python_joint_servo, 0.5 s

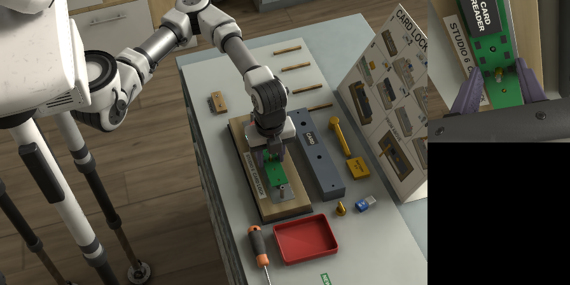R joints -45 92 88 127 87 91 9, 608 -119 937, 0 1 -100, 100 0 0, 41. Torso joints 663. Base. Camera 374 -911 2013, 8 64 -77, 97 -24 -10
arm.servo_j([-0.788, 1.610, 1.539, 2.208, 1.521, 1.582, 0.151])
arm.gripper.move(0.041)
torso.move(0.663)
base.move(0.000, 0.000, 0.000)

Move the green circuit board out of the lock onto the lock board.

arm.servo_j([-0.818, 1.672, 1.422, 2.159, 1.405, 1.646, 0.218])
arm.gripper.move(0.032)
